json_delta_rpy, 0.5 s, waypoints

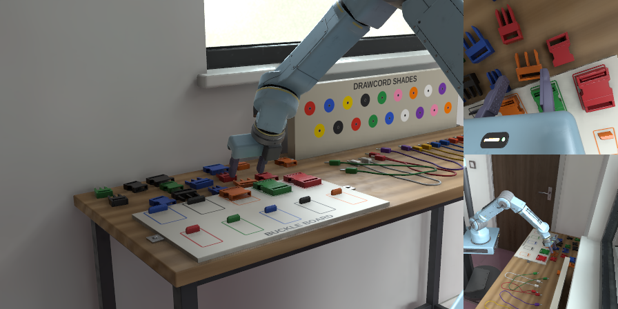R 655 -225 843, 43 -25 -87, -51 -86 0, 55. Base. Camera -1 738 1160, 58 -78 -24, -80 -60 -3

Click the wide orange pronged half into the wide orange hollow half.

{"arm": {"position": {"x": 1.1, "y": -0.4, "z": -25.8}, "rotation": {"roll": -0.1, "pitch": -0.1, "yaw": -0.3}}, "base": {"forward": 0.1, "left": -0.1, "turn_left": 0.0}}
